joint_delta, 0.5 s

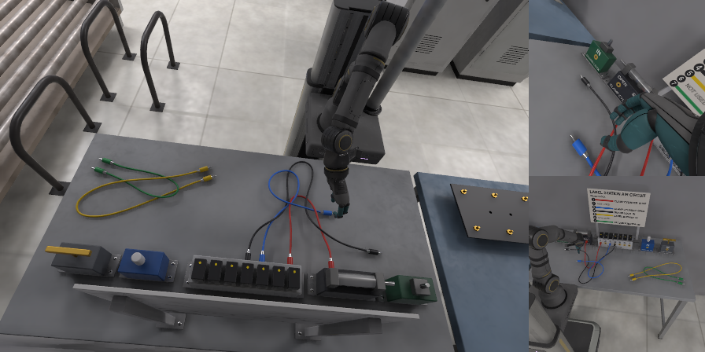R joints 19 2 0 129 53 29 -74, 440 -42 105, -2 9 -100, 97 24 0, 29, tips 13 18 105, 20 60 105, 5 60 105. Torso joints 538. Base. Camera 806 -312 825, -52 6 -85, -7 99 11

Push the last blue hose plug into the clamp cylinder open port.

R520504482580666402434500t500499500i500500500m499500500 B500500500
